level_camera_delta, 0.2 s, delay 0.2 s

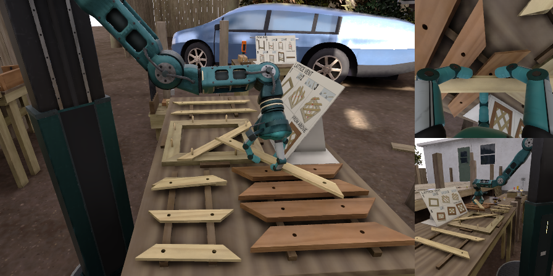R 170 398 631, 0 100 0, -21 0 98, 48, tips 0 -31 138, 27 16 140, -29 17 140. Base. Camera 1321, -1 45 90, 100 1 0

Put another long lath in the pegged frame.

R429487534500467500485t500501500i499500500m504498498 B500500500
